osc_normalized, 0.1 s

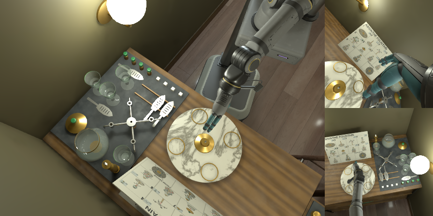R 620 -90 298, 17 -4 -99, 97 -17 17, 81, tips 13 -10 103, 18 89 104, 3 90 105. Base. Camera 905 -158 1044, -32 -13 -94, -38 92 0

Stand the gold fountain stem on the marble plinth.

[0.003, -0.001, -0.002, 0.000, 0.000, 0.000, -1.00, 0.000, 0.000, 0.000, 0.000, 0.000, 0.000, 0.000, 0.000, 0.000, 0.136, -0.106, -0.050]
